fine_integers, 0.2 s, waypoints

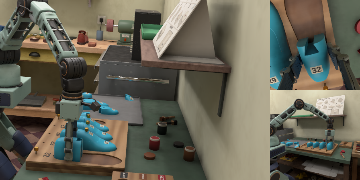R 412 -456 59, 0 0 -100, 0 -100 0, 59. Base. Camera 593 -1533 573, 2 97 -26, 100 0 8
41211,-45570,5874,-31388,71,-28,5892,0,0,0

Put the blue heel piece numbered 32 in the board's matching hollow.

41006,-45559,5735,-31392,80,-28,4918,-16,2,-1
